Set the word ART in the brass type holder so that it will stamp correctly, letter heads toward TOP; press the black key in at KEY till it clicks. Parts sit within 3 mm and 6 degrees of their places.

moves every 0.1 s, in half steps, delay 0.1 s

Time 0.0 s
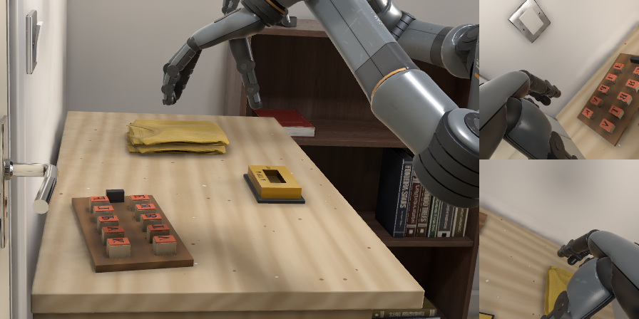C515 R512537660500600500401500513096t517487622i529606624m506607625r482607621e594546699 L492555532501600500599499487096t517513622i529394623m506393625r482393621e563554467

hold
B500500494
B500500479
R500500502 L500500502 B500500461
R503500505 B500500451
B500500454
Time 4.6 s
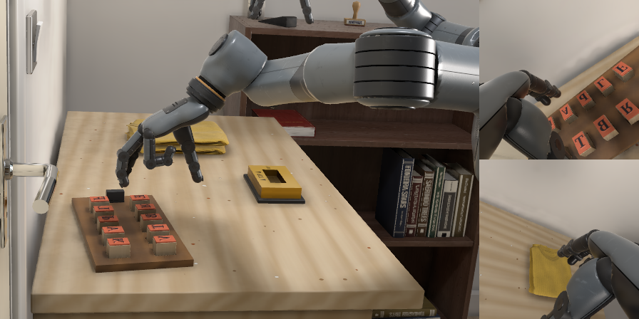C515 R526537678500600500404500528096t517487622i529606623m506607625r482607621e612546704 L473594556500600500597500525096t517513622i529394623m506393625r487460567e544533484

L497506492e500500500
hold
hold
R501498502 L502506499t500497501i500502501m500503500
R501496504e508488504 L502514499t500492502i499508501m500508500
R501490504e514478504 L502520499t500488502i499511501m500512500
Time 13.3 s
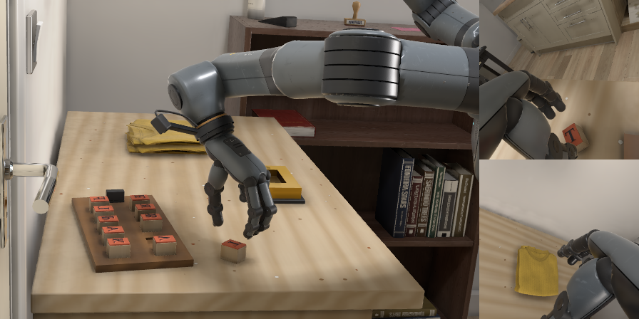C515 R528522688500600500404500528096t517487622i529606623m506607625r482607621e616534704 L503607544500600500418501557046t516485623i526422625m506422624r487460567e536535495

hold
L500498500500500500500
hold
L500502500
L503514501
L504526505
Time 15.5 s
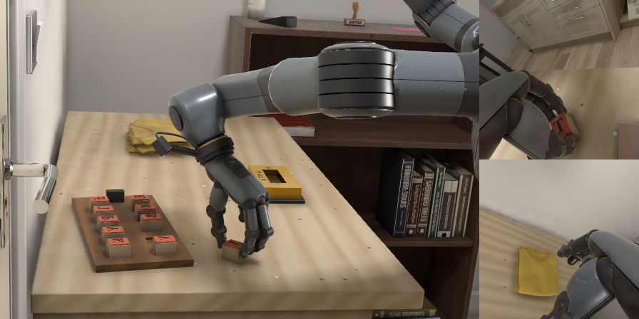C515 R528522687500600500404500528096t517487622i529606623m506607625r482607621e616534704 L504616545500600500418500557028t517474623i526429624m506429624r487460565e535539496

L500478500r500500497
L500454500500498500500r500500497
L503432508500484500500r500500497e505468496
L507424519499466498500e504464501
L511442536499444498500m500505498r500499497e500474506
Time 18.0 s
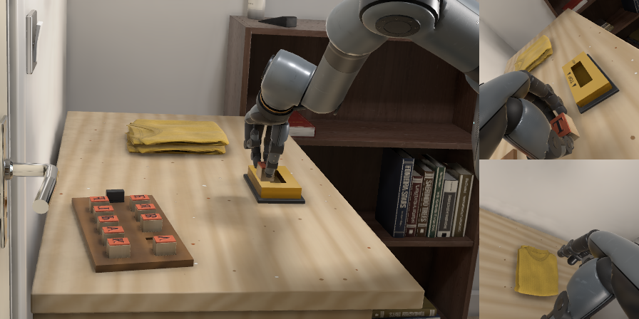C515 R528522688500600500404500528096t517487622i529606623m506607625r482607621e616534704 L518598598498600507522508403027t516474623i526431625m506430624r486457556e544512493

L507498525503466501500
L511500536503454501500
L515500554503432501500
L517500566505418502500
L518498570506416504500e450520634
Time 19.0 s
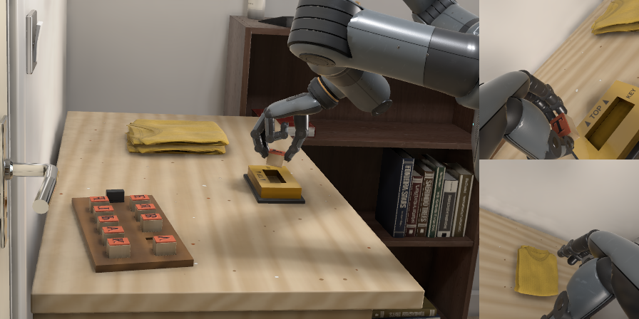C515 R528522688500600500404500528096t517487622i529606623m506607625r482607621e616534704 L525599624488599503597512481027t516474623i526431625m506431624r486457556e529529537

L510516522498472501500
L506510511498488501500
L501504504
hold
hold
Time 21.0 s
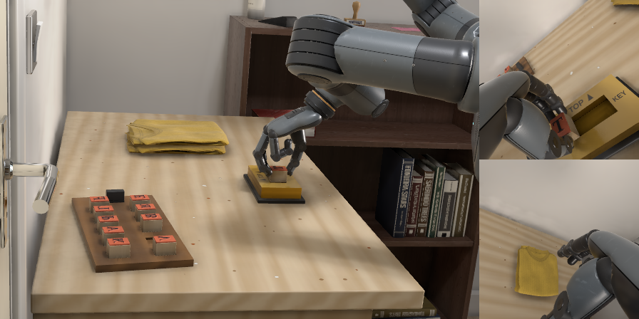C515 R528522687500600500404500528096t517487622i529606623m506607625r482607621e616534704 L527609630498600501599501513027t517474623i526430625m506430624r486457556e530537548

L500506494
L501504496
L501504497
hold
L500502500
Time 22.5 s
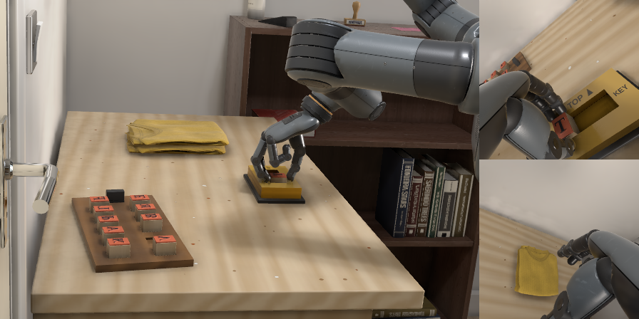C515 R528522688500600500404500528096t517487622i529606623m506607625r482607621e616534704 L527612629501600500599499512034t516478623i526427624m506427624r486457556e530538546

Lt500505500i501492500m500493500r500501505
Lm500495500r500501505
L499488498t500502500r500501505
L499468498m500498501r500501504
L482450485500498500500i500502500m500502500e498468475
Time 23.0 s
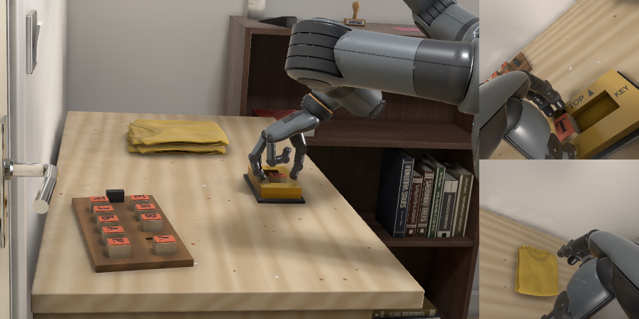C515 R528522688500600500404500528096t517487622i529606623m506607625r482607621e616534704 L527610629501600500599499513049t516484623i527418624m506418624r487459565e530538546

L454446461500496500500i500503500m500504500e494466453
L432460441500494500500i500503500r500500501e492472431
L423480432500494500500i500502500
L418496430500494500500
L418500429498494501500
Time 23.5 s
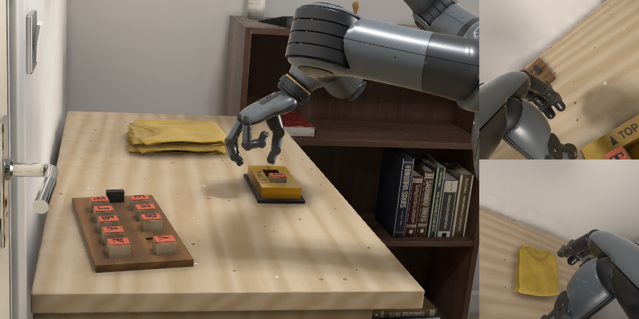C515 R528522687500600500404500528096t517487622i529606623m506607625r482607621e616534704 L512600617501600501599499517047t516485623i526421624m506421624r487460567e529531533

L418500429498494501500e504494435
L418498429498494501500e507492442
L418498429501494502500e508498446
L415500428501494502500e510500450
L415502428498494501500e510500456
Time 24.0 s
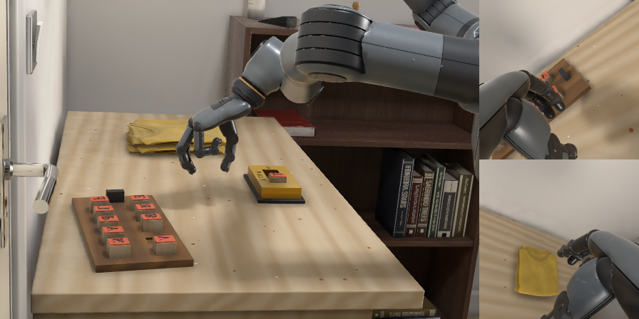C515 R528522688499600500404500528096t517487622i529606623m506607625r482607621e616534704 L489600598501600500598499522047t516485623i526422624m506421624r487460567e530531516

L418502429498494501500e509500465
L423506432500494500500
L432512441501494502500
L449518457
L470518475
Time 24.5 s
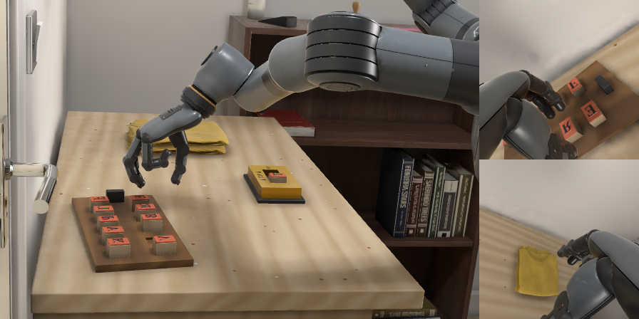C515 R528522687500600500404500528096t517487622i529606623m506607625r482607621e616534704 L469602580501600500596500527047t516485623i526422624m506421624r487460567e532532507

L488516489
L497506497500498500500
hold
hold
hold
L500514500
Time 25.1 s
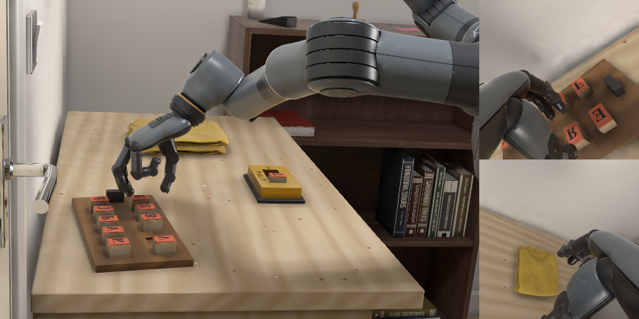C515 R528522688500600500404500528096t517487622i529606623m506607625r482607621e616534704 L466605578501600500596499528047t516485623i526422624m506421624r487460567e532534506

L500526500
L499536498
L497534499e496512508
L500526500501500502500e498508505
L501516502e499504503
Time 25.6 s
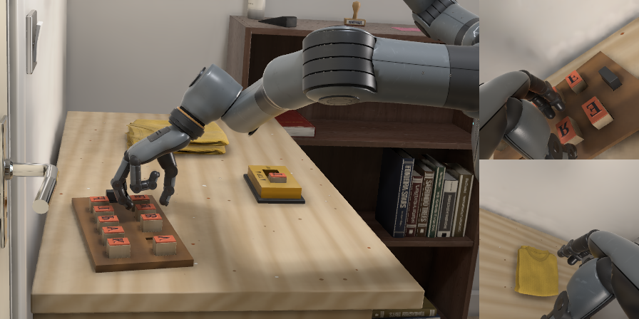C515 R528522687500600500404500528096t517487622i529606623m506607625r482607621e616534704 L466612578501600499596499528047t516485623i526422624m506421624r487460567e531536507

hold
hold
hold
Lt500495500i500505500m500505500
Lt500490500i499511500m500511500
Lt500489500i499511500m500512500
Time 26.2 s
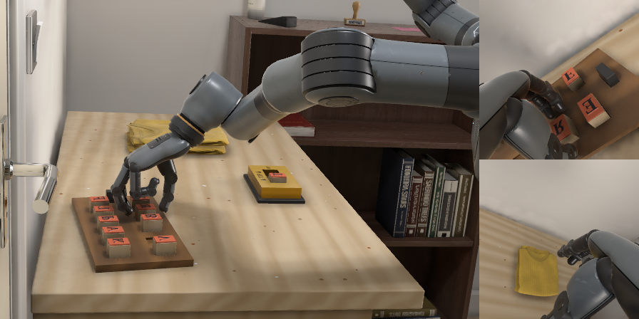C515 R528522688500600500404500528096t517487622i529606623m506607625r482607621e616534704 L466614578500600500596500528046t516485623i526422624m506422624r487460567e531537508

Lt500490500m500507500
Lt501502500i500499500m500500499
Lt501498499i500502499m500502499r500500499
Lt501492498i500504499m500504498r500500497
Lt501488498i500506499m500506499
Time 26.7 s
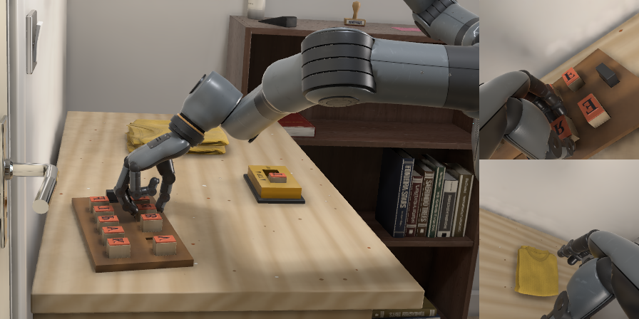C515 R528522688500600500404500528096t517487622i529606623m506607625r482607621e616534704 L466614578500600500596500528030t517478623i526431624m506431624r487460567e531537508

L500488500t501489498r500500497
L502466499t501488498i499507499m500506499r500500497
L506446504500514500500m500507498r500500497
L515434514499540498500r500500497
L529440528499562496500r500500497
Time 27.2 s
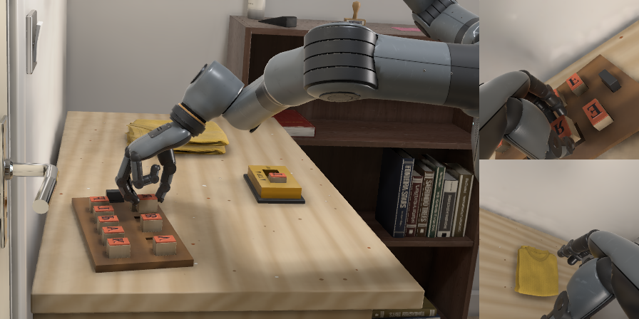C515 R528522688500600500404500528096t517487622i529606623m506607625r482607621e616534704 L466608579500600500597500524027t517476623i525432625m506432625r487460562e532534506

L542458540499574496500e518472468
L550478550501580496500r500499497e515480476
L553492553499584496500e510490481
L555498553499584496500e506492492
L555500555499582496500r500499499e499492504
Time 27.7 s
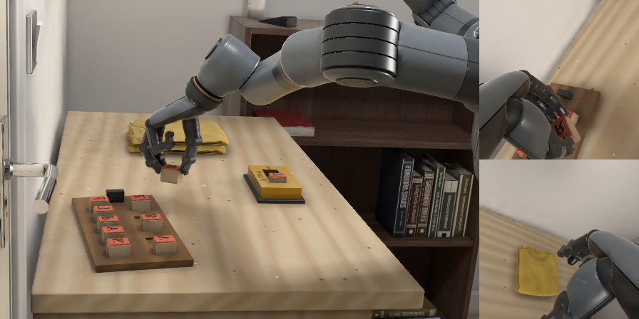C515 R528522687500600500404500528096t517487622i529606623m506607625r482607621e616534704 L477598589503600498591497458027t517476623i525432625m506432625r487459557e536528498

L555500555499582496500e495492515
L555500555499582496500e490496525
L554500555497582497500
L554500555497584499500
L555502555497582499500
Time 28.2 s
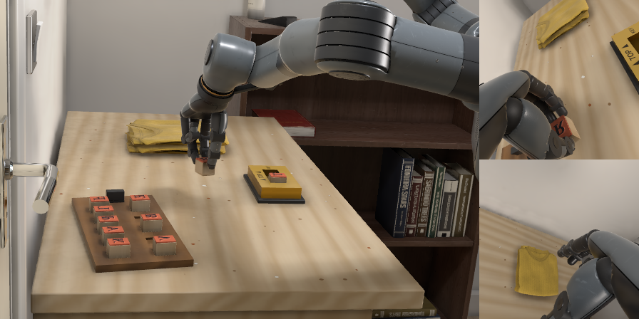C515 R528522687500600500404500528096t517487622i529606623m506607625r482607621e616534704 L492598603502600493536493407027t517476623i525432625m506432625r486458556e534527503

L557502554497582499500
L557500554496582499500
L555500555496584499500e482524581
L555500555496584499500
L555500555496584501500t500487497r500499500
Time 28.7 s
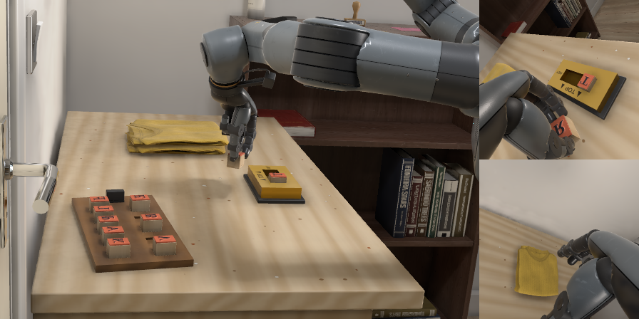C515 R528522687500600500404500528096t517487622i529606623m506607625r482607621e616534704 L507598618496600491461490409027t517476623i525432625m506432625r486458556e529534519

L557504552497582503500
L557506552497582503500e508512601
L553510549497578503500
L545514543499568503500
L532518531499552503500
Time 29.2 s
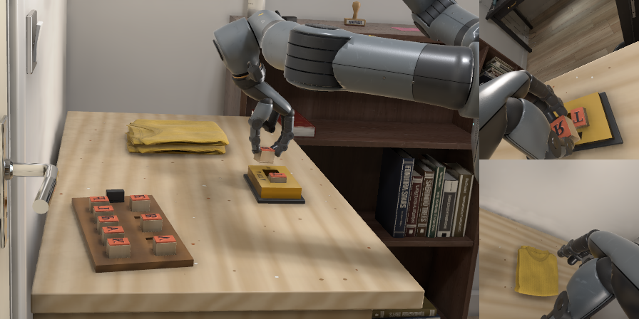C515 R528522687500600500404500528096t517487622i529606623m506607625r482607621e616534704 L520599631489599494411488456027t516476623i525432625m506432625r486457556e529540545

L519518517499530503500
L508514506501512502500
hold
L500502500500500500500
hold
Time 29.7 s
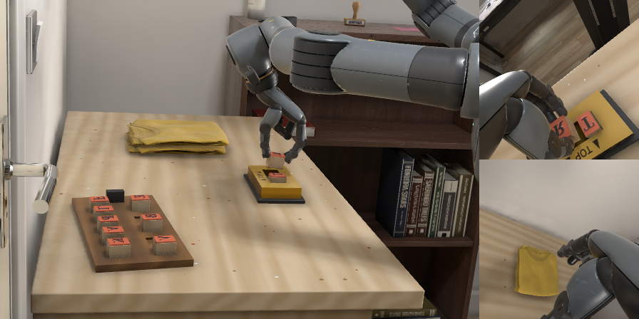C515 R528522687500600500404500528096t517487622i529606623m506607625r482607621e616534704 L527603637486599498402486487027t516476623i525432625m506432625r486457556e532543554

hold
L501506497
L501512496501500497500
L499518496
L499518498
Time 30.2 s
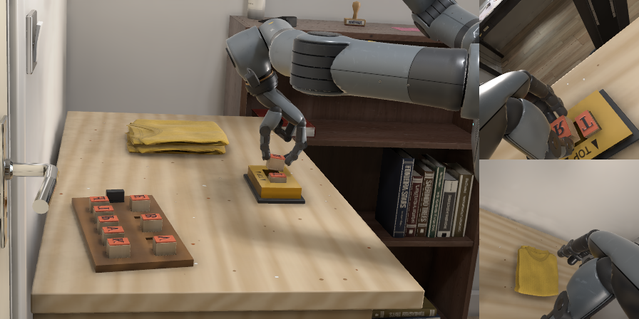C515 R528522688500600500404500528096t517487622i529606623m506607625r482607621e616534704 L527604636487599498402487487027t516476623i525432625m506432625r486457556e532543554

L500516500499500498500
L502512499
L504508499501500497500
L502504499501500496500e501498504
L498504501502500489500
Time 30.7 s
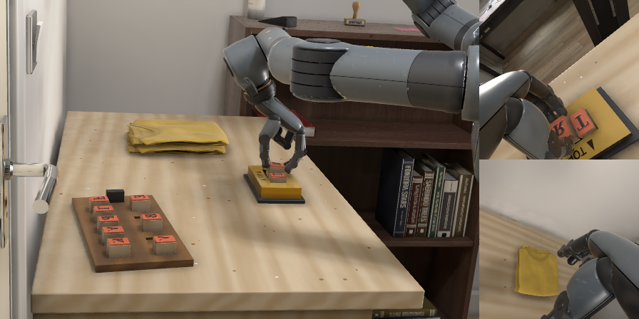C515 R528522688500600500404500528096t517487622i529606623m506607625r482607621e616534704 L527608636489599498402488487027t516476623i525432625m506432625r486457556e532546554

L496506499502500482500
L494510496502500482500
L497510497502500489500
L500508494
L502506493
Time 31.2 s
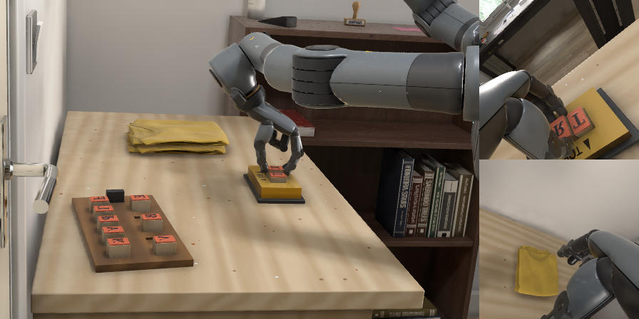C515 R528522688500600500404500528096t517487622i529606623m506607625r482607621e616534704 L526610636501600500401501487027t516476623i525432625m506432625r486457556e533549556

L501506496
L499506498499500498500t502488497
hold
hold
hold
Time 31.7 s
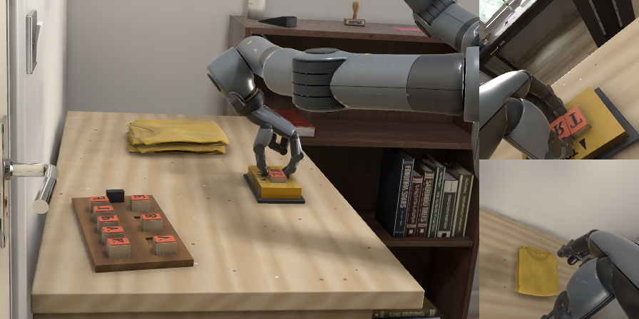C515 R528522688500600500404500528096t517487622i529606623m506607625r482607621e616534704 L526611635502600500401502487027t516476623i525432625m506432625r486457556e533550556

Lt501494499i500503499m500503499
Lt500500501i500500501m500501500
Lt500501500i500499500m500499500
Lt500501500i500498500m500498500
Lt500502500i500498500m500497500
Lt500503500i500497500m500497500
Lt501509500i501492500m500492500r500502504
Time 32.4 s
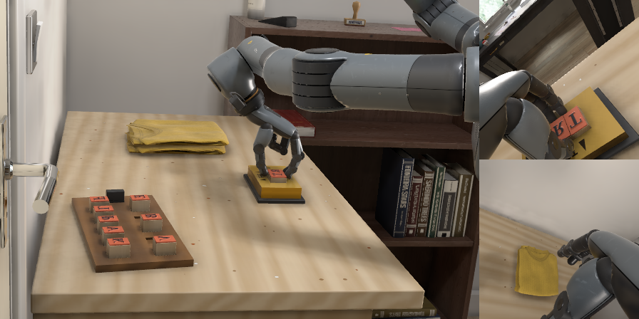C515 R528522688500600500404500528096t517487622i529606623m506607625r482607621e616534704 L526611635502600500401502487032t515478623i526430625m506429625r486457556e533550556

Lt501510500r500503506
Lt502510500r500502507
Lt501507500r500501506
hold
hold
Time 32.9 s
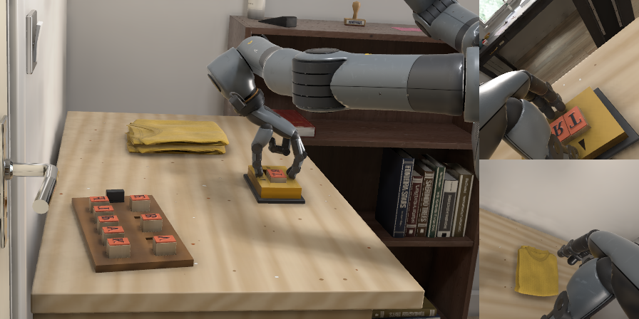C515 R528522688500600500404500528096t517487622i529606623m506607625r482607621e616534704 L526611635502600500401502487050t517489623i526422625m506422625r487460565e533550556

L499488498t500501501r500500501
L499468498t500500501
L488452485500482500500t500496500
L470448462500450500500t500495500e472470410
L453460438502428499500e470470373
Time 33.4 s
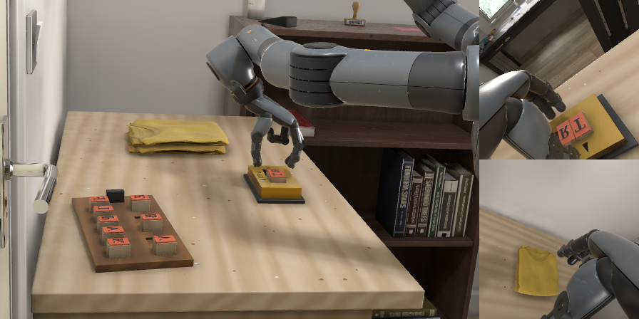C515 R528522688499600500404500528096t517487622i529606623m506607625r482607621e616534704 L524604633502600500403501477049t517488624i526422625m506422625r487460566e532547552

L442478425502420499500e481476362
L439492424500418500500t500499500e496482370
L442498425500420500500e510476378
L442502425500420500500e519472387
L440498426502420499500
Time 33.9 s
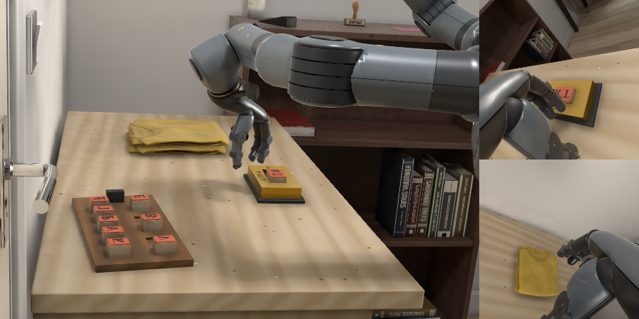C515 R528522687500600500404500528096t517487622i529606623m506607625r482607621e616534704 L509600614501600501444501417046t517485624i526422625m506422625r487460566e528540518

L439498424502420499500
L441500423500420500500
L440500426500420500500e537458436
L440500428500420500500e534464447
L440498428500420500500e533474454
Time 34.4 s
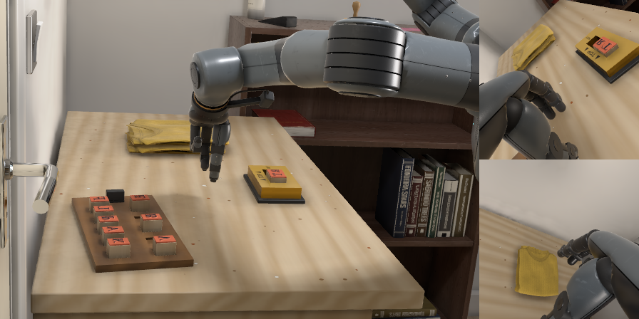C515 R528522687500600500404500528096t517487622i529606623m506607625r482607621e616534704 L492600593500600501516501401046t517485624i526422625m506422625r487460566e537531495

L440500426500420500500
L440500426500420500500
L440500426500418500500
L440502426498418501500
L438500427498418501500
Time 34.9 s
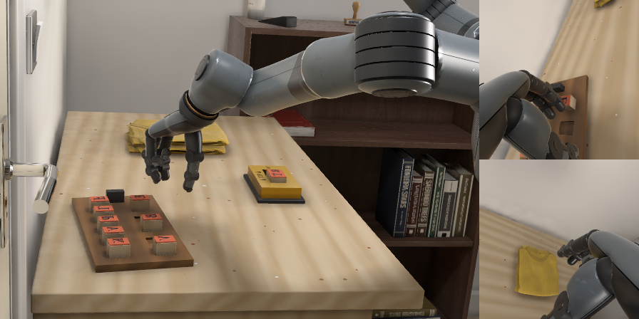C515 R528522687500600500404500528096t517487622i529606623m506607625r482607621e616534704 L476600574500600501579500439046t517485624i526422625m506422625r487460566e544529485

L437502425498418501500
L437504425498418501500e488508513
L441508430500422500500e482508521
L448512438500430500500e480508526
L462518454497448499500
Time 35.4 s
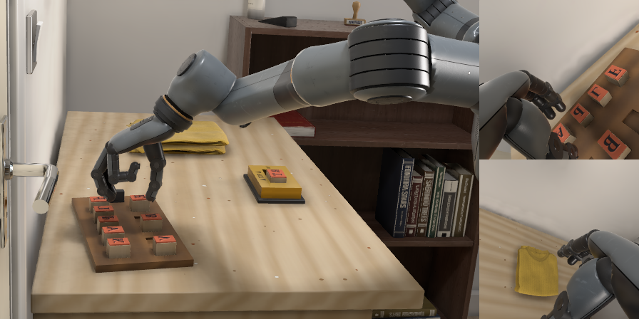C515 R528522687500600500404500528096t517487622i529606623m506607625r482607621e616534704 L460601554500600501600500508046t517485624i526422625m506422625r487460566e542531486

L478518474498470501500
L490516489498486501500
L496508495
hold
hold
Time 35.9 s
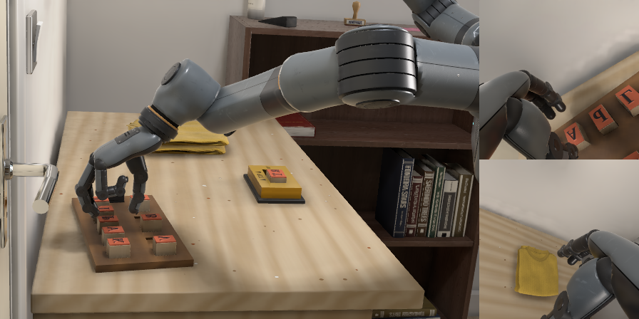C515 R528522687500600500404500528096t517487622i529606623m506607625r482607621e616534704 L455605549500600500596500528046t517485624i526422625m506422625r487460566e540533490

L502514499
L502528499
L500536500
L500536500
L500528500
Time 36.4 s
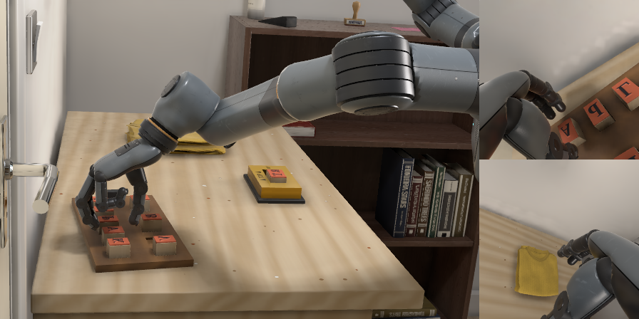C515 R528522687500600500404500528096t517487622i529606623m506607625r482607621e616534704 L455610549500600499596500528046t517485624i526422625m506422625r487460566e539535490

L500516500
L502508499
hold
L500500500
hold
Lt500497500i500504500m500503500
Lt500491500i499509500m500509500
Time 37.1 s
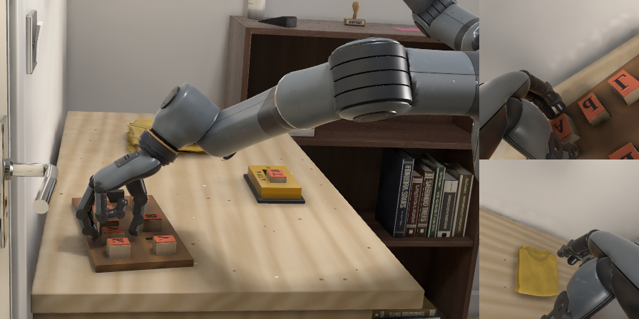C515 R528522687500600500404500528096t517487622i529606623m506607625r482607621e616534704 L455614549500600499596500528046t517485624i526422625m506422625r487460566e538538491

Lt500488500i499513500m500513500
Lt500489500i499507500m500508500
Lt500499500m500503500
Lt500496498i500504498m500502498
Lt501491497i499507498m500505498r500500497
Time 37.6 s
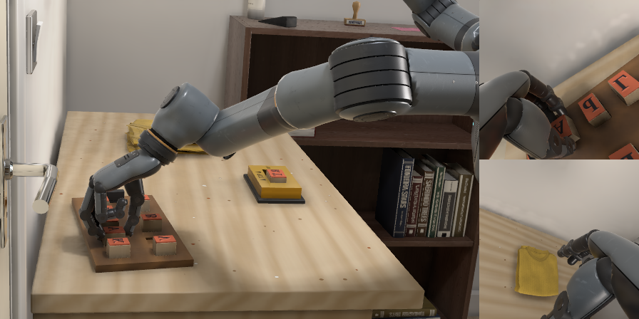C515 R528522687500600500404500528096t517487622i529606623m506607625r482607621e616534704 L455614549500600499596500528029t517477624i525431626m506431626r487460566e538538491

Lt501486497i499508498m500506498
L500496500r500500497
L503476501m500506498r500500497
L503454503500504500500t501487497r500500497
L514434516499526498500r500500497e516464484
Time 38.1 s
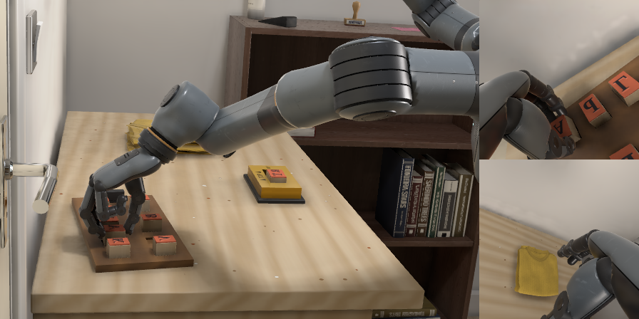C515 R528522687500600500404500528096t517487622i529606623m506607625r482607621e616534704 L455613549500600499596500528027t517476624i525433625m506432625r487460563e539537490

L528426537499550498500
L542444559499568498500r500499497
L554474574501578496500
L559492583499582496500
L560498585499582496500r500499499e498486507
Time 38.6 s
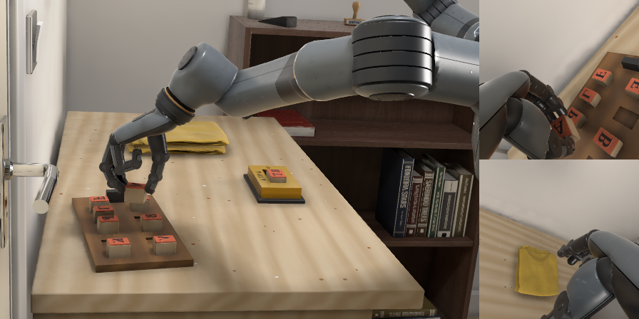C515 R528522687500600500404500528096t517487622i529606623m506607625r482607621e616534704 L464598561501600499598498480027t517476624i525433625m506432625r487459558e543530486

L562500586499582496500
L562500586499584496500
L563500588499584496500
L561500587497584497500
L561500587497582497500
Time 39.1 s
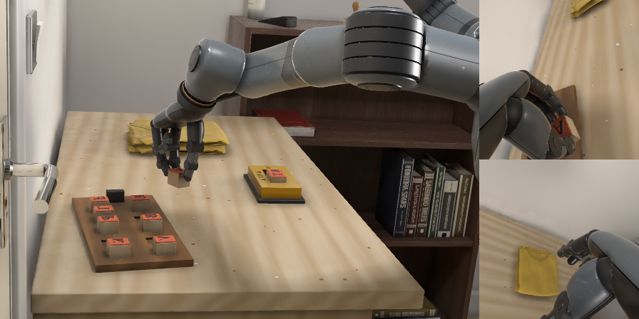C515 R528522687500600500404500528096t517487622i529606623m506607625r482607621e616534704 L481598583502600495556495417027t517476624i525433625m506432625r487458557e540528491

L562500586497582497500
L564500585497582499500
L564502585496584499500e466522584
L564500585496584499500
L562498586496582501500
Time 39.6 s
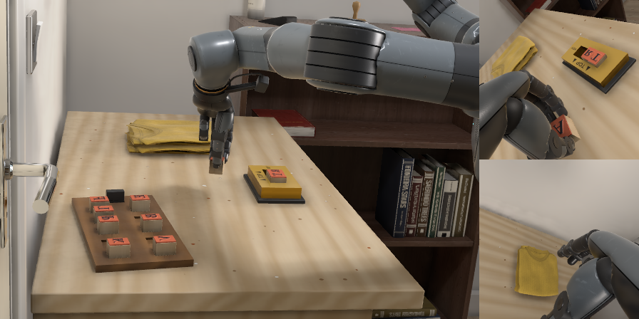C515 R528522687500600500404500528096t517487622i529606623m506607625r482607621e616534704 L498598606498600492483492402027t517476624i525433625m506432625r487458557e531533508

L562502584496582501500
L562500584496582501500e495518623
L564502584499582503500e505510628
L563506582499580503500
L556512574499574503500
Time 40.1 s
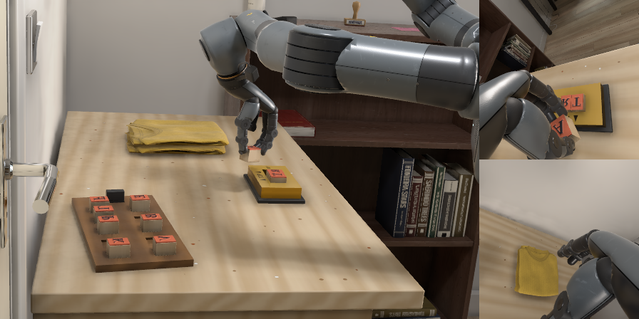C515 R528522687500600500404500528096t517487622i529606623m506607625r482607621e616534704 L515598629491599493419489442027t517476624i525433625m506432625r487458557e528539539

L547518562499562503500
L531520540499540503500
L515520518499520503500
L504512505501508502500
hold
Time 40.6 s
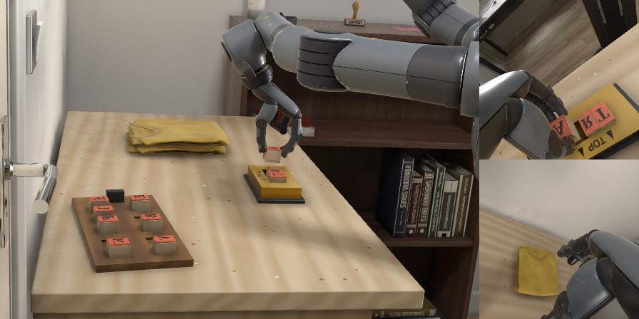C515 R528522688500600500404500528096t517487622i529606623m506607625r482607621e616534704 L525602643488599497402487485027t517476624i525433625m506432625r487458557e536543562

hold
hold
L502506499
L503514497
L501518497
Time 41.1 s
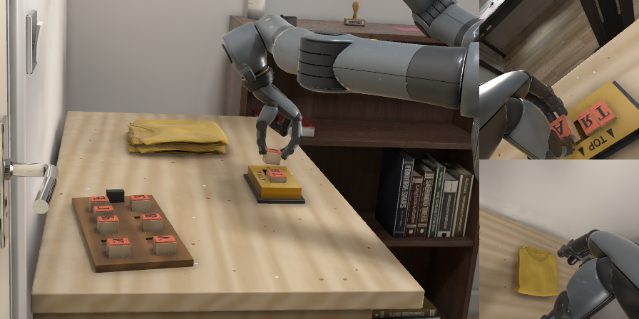C515 R528522688500600500404500528096t517487622i529606623m506607625r482607621e616534704 L525603643487599498402487487027t517476624i525433625m506432625r487458557e536543562

L499520498
L502516499
L503512501
L503508501501500497500
L504504499502500493500
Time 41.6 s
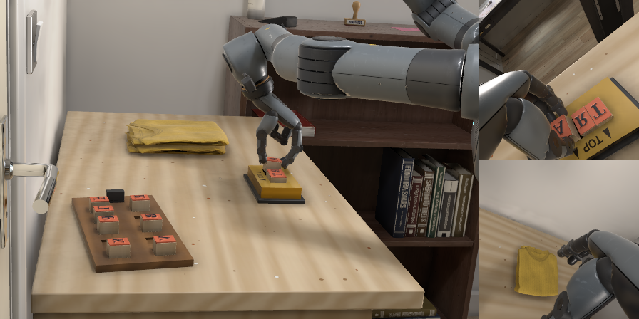C515 R528522688500600500404500528096t517487622i529606623m506607625r482607621e616534704 L526608643487599498402487487027t517476624i525433625m506432625r487458557e536546562

L499504498502500487500
L495506498502500482500
L495508498503500484500
L497510497502500489500
L498508494e501498502
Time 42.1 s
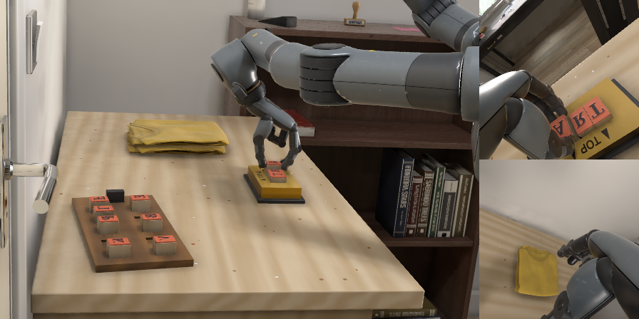C515 R528522688500600500404500528096t517487622i529606623m506607625r482607621e616534704 L526609642499600500401499486027t517476624i525433625m506432625r487458557e537549564

L499506492e497496497
L501504496
L499506498
L499504498
hold
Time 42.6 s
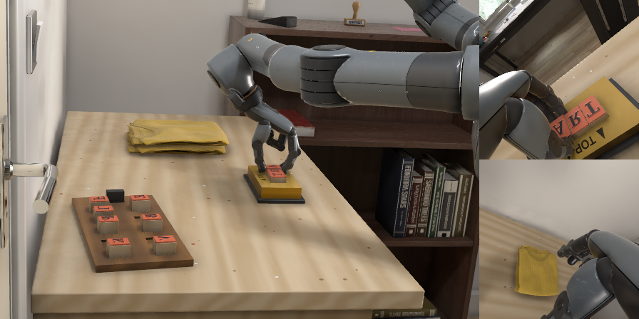C515 R528522688500600500404500528096t517487622i529606623m506607625r482607621e616534704 L525611642501600500401501486027t517476623i525433625m506432625r487458557e537549564

hold
Lt501493499i500504499m500503499
Lt501500500i500501500m500501500
Lt500501500i500499500m500499500
Lt500501500i500498500m500498500
Lt500502500i500497500m500497500
Lt500503500i500497500m500497500
Lt500509500i501490500m500492500r500501503
Lt500510500i501489500r500501505
